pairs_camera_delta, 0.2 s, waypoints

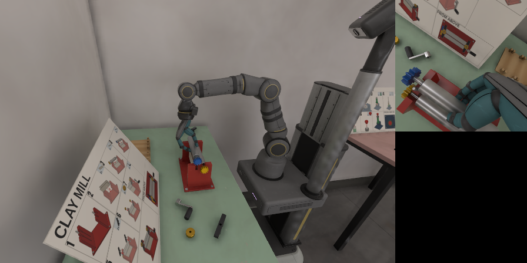R -19 61 717, 57 78 27, -82 55 14, 19, tips 13 24 104, 18 55 105, 3 55 106. Base. Camera 536, 5 -87 -48

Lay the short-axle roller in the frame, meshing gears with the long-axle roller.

position x=+0 y=+12 z=+6 rotation rx=+0.2 ry=+0.3 rz=-0.6 grip=-15 thumb thumb_x=+2 thumb_y=+22 thumb_z=-8 index index_x=-1 index_y=-14 index_z=-5 middle middle_x=+0 middle_y=-8 middle_z=-3 | base forward=+0 left=+0 turn_left=+0.0
